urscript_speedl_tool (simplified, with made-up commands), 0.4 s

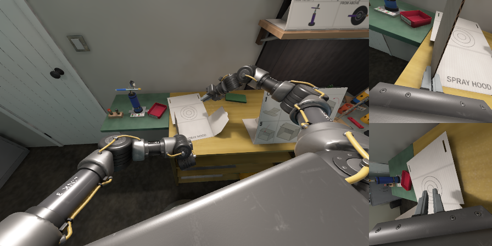R 121 518 607, -61 75 26, 79 58 19, 12. L -33 637 385, -19 53 83, 97 -1 23, 1. Base. Camera 1477, 0 78 62, 100 0 0

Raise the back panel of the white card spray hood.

right: speedl(in_tool([0.037, 0.096, 0.075, 0.12, -0.06, 0.03]), a=5)
right: rq_move(254)
left: speedl(in_tool([-0.031, -0.046, -0.059, 0.06, 0.14, -0.03]), a=5)
left: rq_move(255)
set_base([0.000, 0.000, 0.000])
